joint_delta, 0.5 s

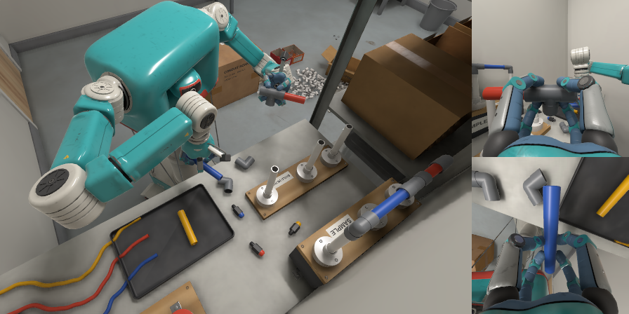R joints 87 74 -60 130 112 -96 -144, 328 -239 967, -8 -1 -100, -75 -66 7, 23, tips 0 -18 120, 19 0 122, 0 18 121, -19 0 121. L joints 37 30 -28 118 -60 20 -105, 427 10 1084, 18 -90 40, -76 14 63, 33, tips 0 22 121, 22 0 122, 0 -24 121, -25 0 121. Torso joints 353. Base. Camera 606 -535 1580, -26 49 -83, 86 50 3

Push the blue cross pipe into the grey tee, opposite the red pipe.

R587356576460574599554485t500518490i469500481m499471482r529500481 L499499501499501502499485t500475486i463493475m499542466r542494466 B500500500
